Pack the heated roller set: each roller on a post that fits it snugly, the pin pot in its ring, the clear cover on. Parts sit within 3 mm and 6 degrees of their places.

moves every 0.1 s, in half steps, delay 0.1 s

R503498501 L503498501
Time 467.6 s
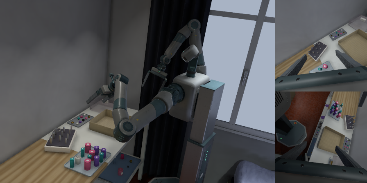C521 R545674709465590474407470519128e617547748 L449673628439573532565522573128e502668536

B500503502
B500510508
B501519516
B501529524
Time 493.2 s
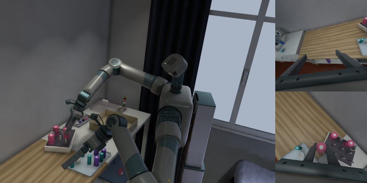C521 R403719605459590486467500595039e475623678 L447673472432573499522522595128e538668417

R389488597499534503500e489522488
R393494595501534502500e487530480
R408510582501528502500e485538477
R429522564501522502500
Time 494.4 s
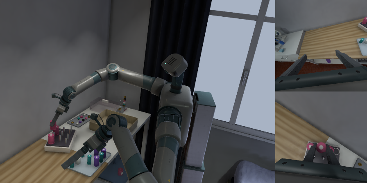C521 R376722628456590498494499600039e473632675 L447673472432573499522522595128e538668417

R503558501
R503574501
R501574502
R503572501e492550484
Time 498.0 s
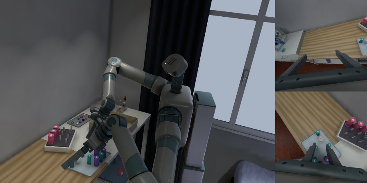C521 R448723586460590483461500592045e474620672 L447673472432573499522522595128e537668417

R574586460500486500500
R545592477500488500500
R524580489
R509550499
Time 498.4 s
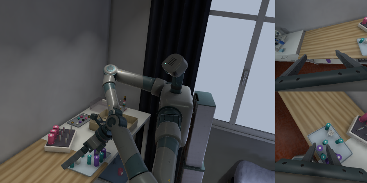C521 R459737580461590481454500589045e469632664 L446673472432573499522522595128e537668417

R506524501
hold
hold
hold
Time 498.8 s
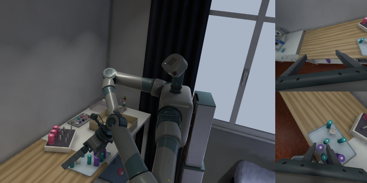C521 R460742579462590480454500589045e469638664 L447673472432573499522522595128e537668417

hold
R501522502
R501544502502500499500
R501560502
R500556500
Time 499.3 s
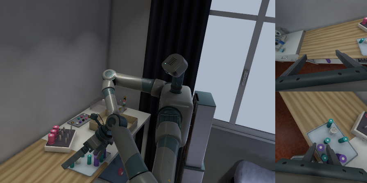C521 R460747579462590481454500589045e468640663 L447673472432573499522522595128e537668417

R501538502
hold
R504504502
R503500501498500501460
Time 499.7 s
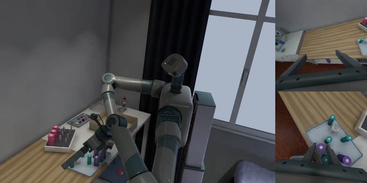C521 R459753579462591481454499589045e468647662 L447673472432573499522522595128e537668417

R503500501498498501460
R501498502500500500464
R501498502500500500500
hold
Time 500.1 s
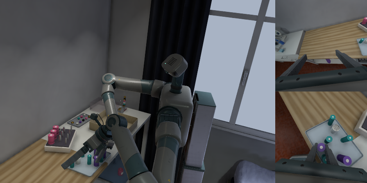C521 R460753579462590480453500588032e468647663 L447673472432573499522522595128e537668417

hold
R503470501
R503440501
R501402502
R497386509500504500500
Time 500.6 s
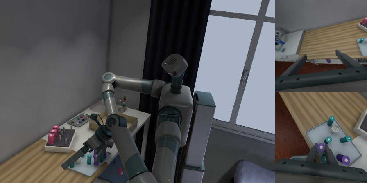C521 R459749579462590480453500588032e468644663 L446673472432573499522522595128e537668417

R473396532500510500500
R443420559500516500500
R420448582499520498500
R409466594499520498500
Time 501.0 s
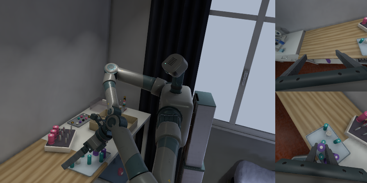C521 R455732583461590482458500591032e471628668 L447673472432573499522522595128e537668417

R405476599500522500500
R404480597501522502500
R405480596501522502500
R404482597501522502500
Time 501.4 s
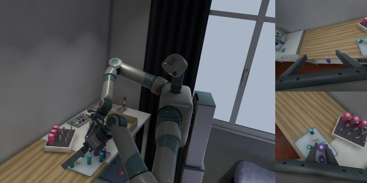C521 R439728599460591487469500595032e476623680 L446673473432573499522522595128e537668417

R405482599501522502500e522484536
R405482599501522502500
R405480599501520502500
R405480599500522500500
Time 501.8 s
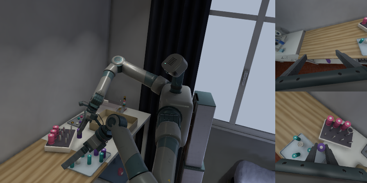C521 R423725615458591492481500598032e480620687 L447673472432573499522522595128e538668417

R405480599500522500500e510532534
R405482599499522503500
R406486601499522503500
R408488597501520502500
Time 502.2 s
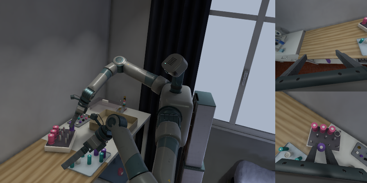C521 R406722632458591498494500600032e483623693 L447673472432573499522522595128e538668417

R419494585501516502500
R434502567501512502500
R461504543
R481502522
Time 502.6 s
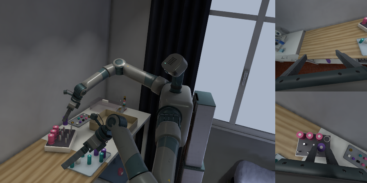C521 R391721646458591502504500600032e482628694 L446673472432573499522522595128e538669417

hold
hold
hold
hold
R504522502
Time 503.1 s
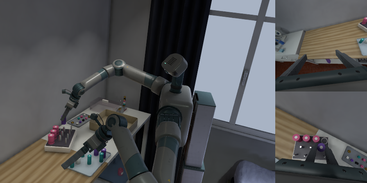C521 R389722649457590503505500600032e482629694 L447673472432573499522522595128e538668417

R504548502e492524491
R505568504
R504574502
R504574502
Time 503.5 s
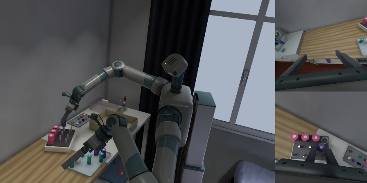C521 R389728649457590503505500600032e481632693 L447673472432573499522522595128e538668417

R503566501
R503546501
R503526501500500500510
hold
